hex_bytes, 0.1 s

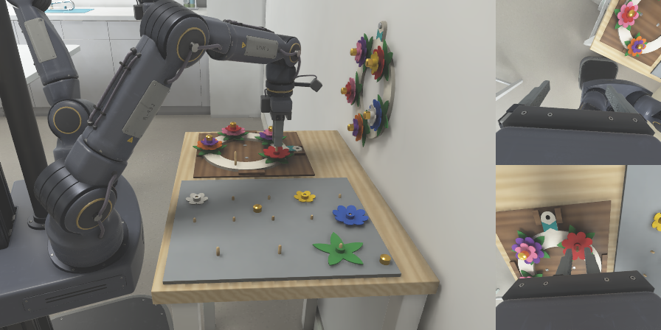R 80 405 915, 0 100 0, 6 0 -100, 23. L -263 222 1137, 0 100 0, 37 0 -93, 110. Base. Camera 473, 1 47 89, 100 -1 0

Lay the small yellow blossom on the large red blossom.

82B8BD7E7800800800CA3800800800800800800000800800800
